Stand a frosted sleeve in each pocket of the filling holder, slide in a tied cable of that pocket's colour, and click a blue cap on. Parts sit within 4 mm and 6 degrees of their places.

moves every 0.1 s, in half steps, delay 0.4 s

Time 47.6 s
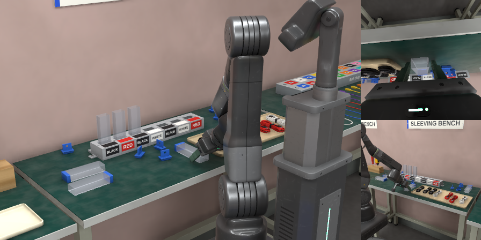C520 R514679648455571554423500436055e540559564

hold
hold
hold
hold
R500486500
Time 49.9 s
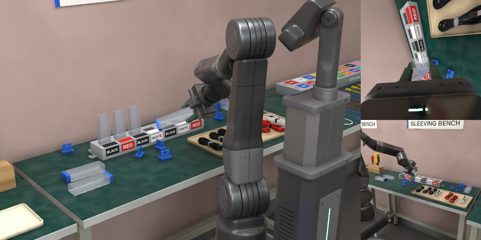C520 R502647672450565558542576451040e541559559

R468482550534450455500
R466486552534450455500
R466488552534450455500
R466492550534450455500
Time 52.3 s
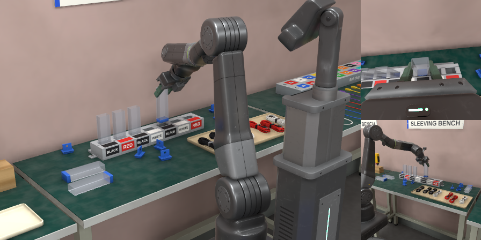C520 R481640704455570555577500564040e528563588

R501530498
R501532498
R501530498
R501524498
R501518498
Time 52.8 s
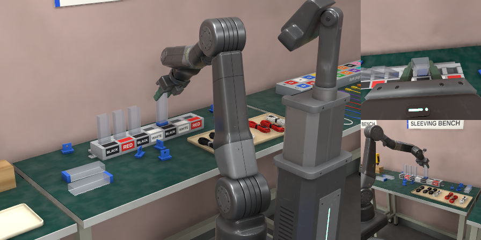C520 R481645704455570555577500564040e527564590

R501510498
hold
hold
R501498498500500500509
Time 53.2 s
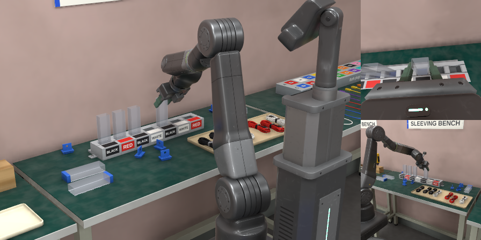C520 R481651704455570555577500564040e526565592

hold
hold
hold
hold
hold
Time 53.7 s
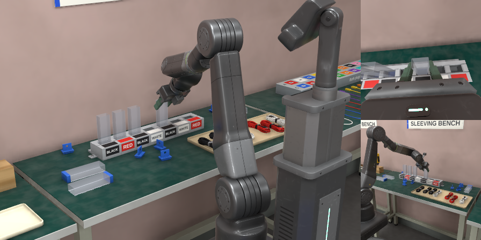C520 R481652704455571555577500564048e526565593

R508480488
R518462479499500502506
R525450481498506506500
R532454492496516513500
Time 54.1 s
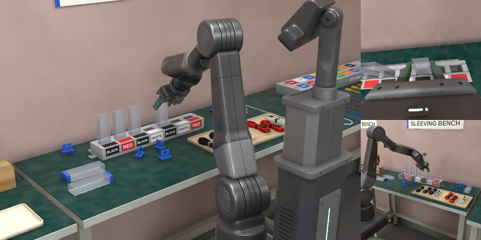C520 R481652704455571555577500564049e526565593

R542466512487530521500
R553482531477542530500
R559498543471550537500
R564506549470554540500
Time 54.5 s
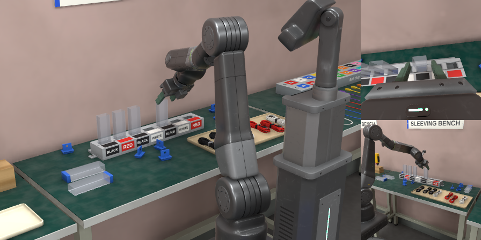C520 R486644701454569556580505559055e530563586

R566510550467554542500
R566512550467554542500
R563516551467556542500
R563518551467556542500
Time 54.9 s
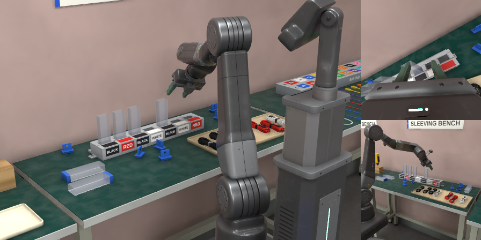C520 R498642710457569557590536524055e532564591

R562518553466556544500
R562518553468554544500
R563520551468554544500
R565522551468554544500
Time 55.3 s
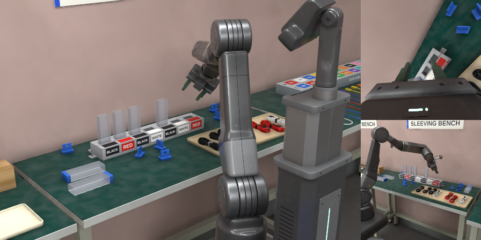C520 R512646721458571557574563477055e535568601

R564522553470554545500
R564522553469554547500
R562522553469554547500
R564524553469554547500
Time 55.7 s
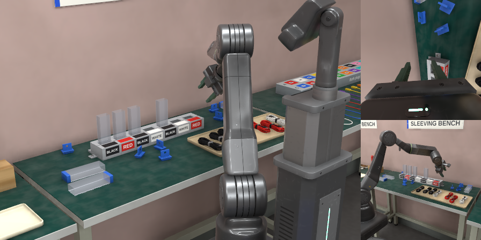C520 R525651733458571556534570437055e539574614

R564524555469552547500
R566526556469552549500
R564528555471552549500
R564528553473548548500
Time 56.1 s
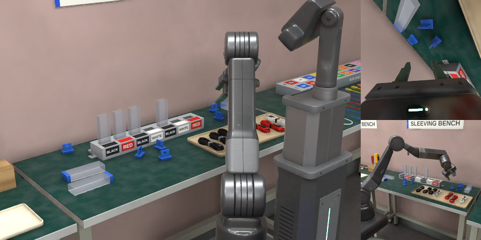C520 R539656745456570557481555418055e546582626

R557526549477542543500
R549526542480534533500
R535522529489522521500
R523520518494512511500
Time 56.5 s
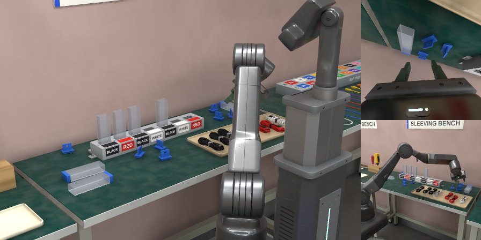C520 R553662758453567558437521425055e554594638

R510508508498506506500
R504502501
hold
hold
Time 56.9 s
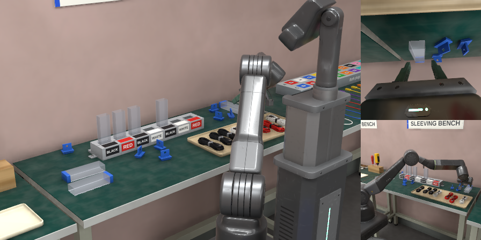C520 R561668765452564559423501437055e559604645

R499498497
hold
hold
hold
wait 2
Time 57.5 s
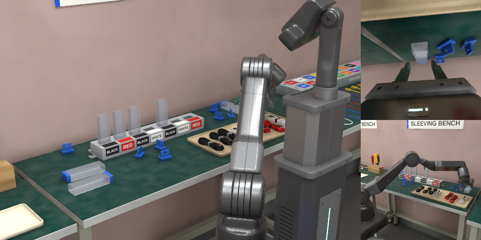C520 R562669766452564560422500437055e560604645

R499496497
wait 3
R501512496
R501528496501498498500
R501540496
R499540497
R499530497
R499518497
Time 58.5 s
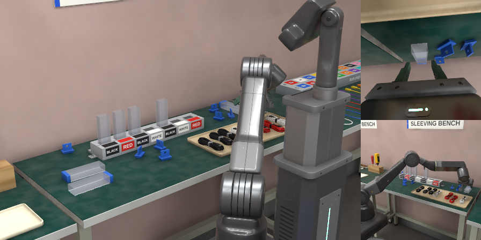C520 R562672765452564560422500437055e560605646

hold
hold
R501496498500500500483
hold
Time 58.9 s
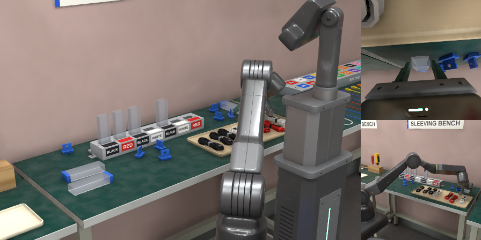C520 R562679765452564559423500437055e560607647

hold
hold
hold
hold
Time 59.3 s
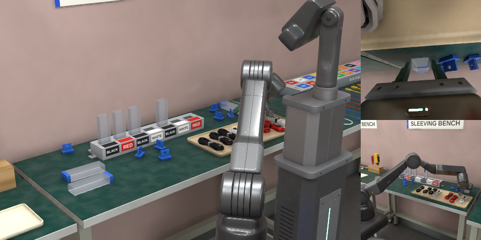C520 R562679765452564559423500437045e560608647

R499478497
R499456497503498499500
R497442495510490489500
R496442494518480477500
R487442489527470465500
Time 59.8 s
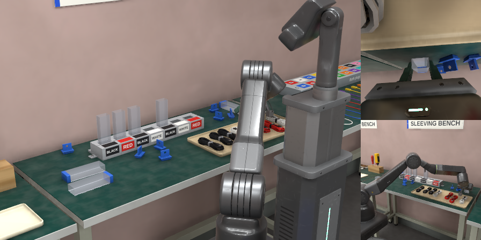C520 R562678765452565559423500437040e560607647

R479442482531462458500
R468444476532456454500
R463448473531454451500
R458454469529452451500
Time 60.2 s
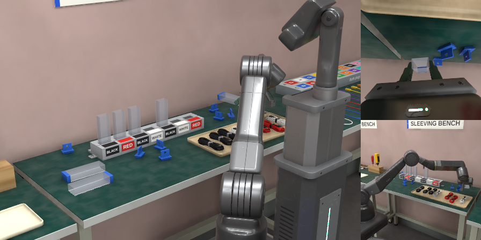C520 R560666764453564561434520428040e558601643

R456458466529450451500
R455464464529450453500
R451466463529450453500
R450468462529450453500
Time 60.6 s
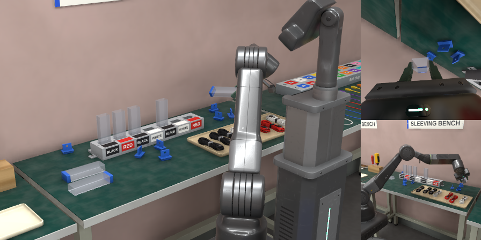C520 R553655759456566561474555421040e553592636

R450470462526448454500
R450474462526448454500
R450476462528446455500
R450478460528446455500
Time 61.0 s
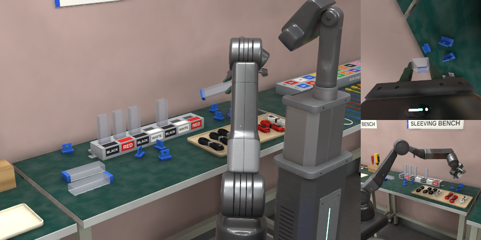C520 R543648751457568559525572435040e547584628

R448480459525446456500
R446482461525446456500
R448484461527446458500
R448484459527444458500
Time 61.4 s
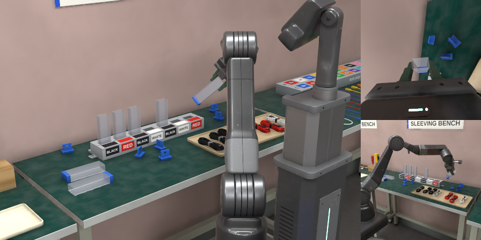C520 R532643743458571557569566469040e542578620

R448486459527444458500
R448488461526446460500
R450492462524448461500
R456494466520454467500
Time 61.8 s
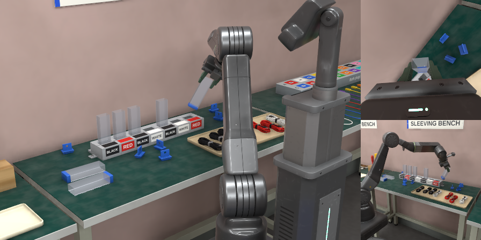C520 R521640735459573554590541513040e537573613

R462496470515462473500
R472504476510472482500
R480510483505484491500
R489506490501492496500
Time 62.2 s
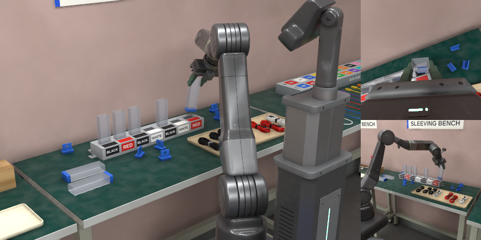C520 R510638728459575552585510552040e533570607

hold
hold
hold
hold
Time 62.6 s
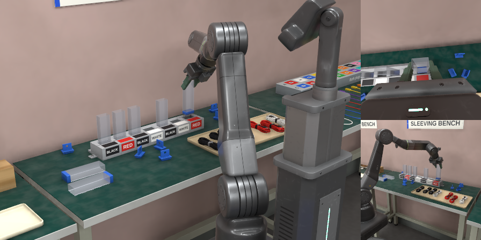C520 R505640724459577549577500564040e532570605

R501512496
R501524496
R499530497
R499528497
R501530498
R501528498
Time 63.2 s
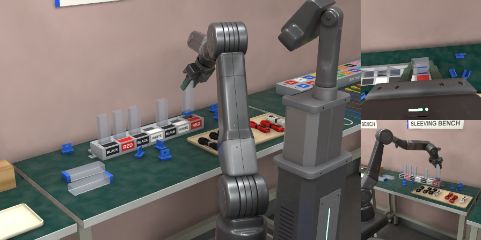C520 R506642724459577549577500564040e532570606

R501524498
R499518497
hold
hold
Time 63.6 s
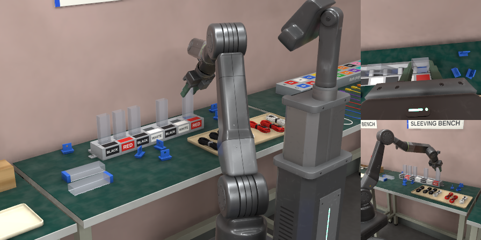C520 R506649724459577549577500564040e532571608

hold
R501498496502500501509
hold
hold
